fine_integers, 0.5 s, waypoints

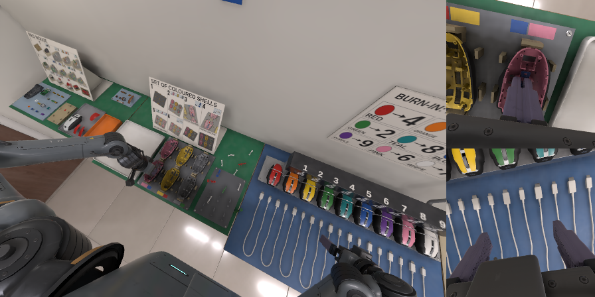R 296 -402 147, 34 1 -94, 0 -100 0, 94. L 247 444 41, 0 0 -100, 1 100 0, 3. Base. Head 25 66. Camera 214 26 795, 37 17 -91, 42 -91 0
29606,-40152,14670,-30891,-53,-5453,9400,24721,44406,4087,190,31390,-48,349,0,0,0,4356,11504

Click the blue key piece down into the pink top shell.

29589,-40321,14696,-30903,-53,-5450,9400,24585,44338,4769,176,31435,-67,696,0,10,-1,4336,11506
